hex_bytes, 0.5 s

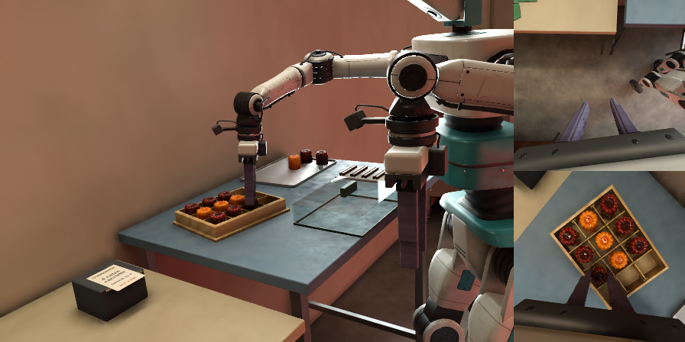R -62 445 1281, -8 100 1, 7 0 100, 37. L 199 339 669, 0 100 0, 47 0 88, 50. Base. Camera 508, -3 28 96, 99 10 0

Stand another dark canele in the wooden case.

7F680184E8008008009C88008008008008008009C0800800800
